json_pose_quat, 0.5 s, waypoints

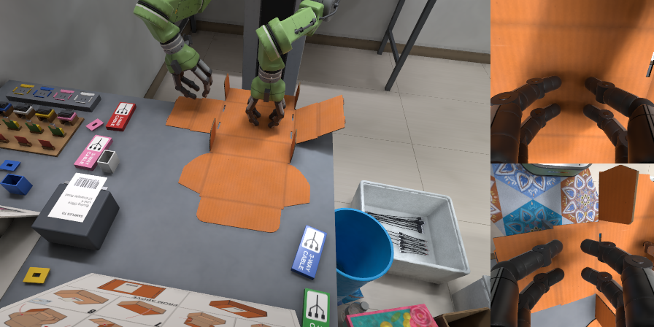R 480 -186 59, -6 36 -93, 2 93 36, 19, tips 19 -17 146, 18 17 146, -18 18 146, -18 -18 146. L 523 21 18, 1 -1 -100, -1 100 -1, 24, tips 18 21 147, 18 -20 147, -18 -21 147, -18 21 147. Base. Camera 1184 46 634, -61 -7 -79, -16 99 3
{"right": {"position": [0.480, -0.186, 0.059], "rotation": [0.029, -0.003, -0.983, -0.183], "gripper": 0.019, "thumb": [0.019, -0.017, 0.146], "index": [0.018, 0.017, 0.146], "middle": [-0.018, 0.018, 0.146], "ring": [-0.018, -0.018, 0.146]}, "left": {"position": [0.523, 0.021, 0.018], "rotation": [0.006, -0.004, 1.000, -0.003], "gripper": 0.024, "thumb": [0.018, 0.021, 0.147], "index": [0.018, -0.020, 0.147], "middle": [-0.018, -0.021, 0.147], "ring": [-0.018, 0.021, 0.147]}, "base": [0.000, 0.000, 0.000]}

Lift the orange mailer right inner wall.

{"right": {"position": [0.450, -0.260, 0.042], "rotation": [0.044, -0.007, -0.980, -0.196], "gripper": 0.023, "thumb": [0.019, -0.019, 0.147], "index": [0.018, 0.019, 0.147], "middle": [-0.018, 0.019, 0.147], "ring": [-0.018, -0.019, 0.146]}, "left": {"position": [0.521, 0.023, 0.005], "rotation": [0.000, -0.003, 1.000, -0.001], "gripper": 0.035, "thumb": [0.018, 0.025, 0.148], "index": [0.018, -0.027, 0.148], "middle": [-0.018, -0.020, 0.148], "ring": [-0.018, 0.019, 0.147]}}
